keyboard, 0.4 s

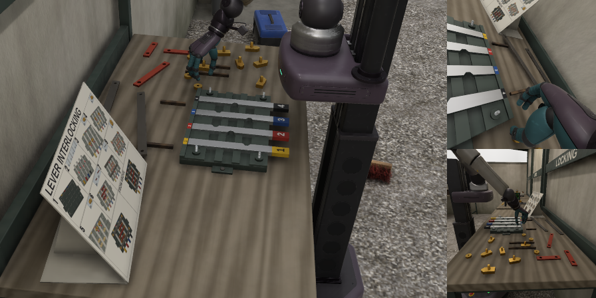R -22 864 1558, 1 100 0, -81 1 -59, 40, tips 15 19 124, 24 74 125, 6 74 125, -10 40 66, -22 39 60. Base. Camera 951, 3 60 80, 100 -5 0

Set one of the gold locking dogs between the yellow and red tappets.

> a10 r1 w61 e35
